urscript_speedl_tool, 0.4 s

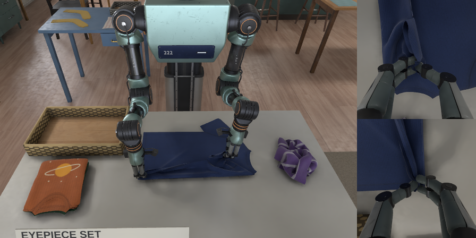R -145 840 633, 10 99 0, 1 0 -100, 0, tips 0 -6 142, 12 7 145, -12 8 145. L 211 821 715, -17 98 -5, -1 5 100, 0, tips 0 5 142, 12 -5 144, -12 -6 144. Base. Camera 872, 0 66 75, 100 0 0

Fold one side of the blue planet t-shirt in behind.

speedl(in_tool([0.002, 0.013, -0.014, -0.02, 0.00, 0.00]), a=5) # right
rq_move(255) # right
set_thumb([0.000, 0.000, 0.000]) # right
set_index([0.000, 0.000, 0.000]) # right
set_middle([0.000, 0.000, 0.000]) # right
speedl(in_tool([0.014, -0.059, -0.073, 0.21, 0.03, 0.00]), a=5) # left
rq_move(255) # left
set_thumb([0.000, 0.000, 0.000]) # left
set_index([0.000, 0.000, 0.000]) # left
set_middle([0.000, 0.000, 0.000]) # left
set_base([0.000, 0.000, 0.000])
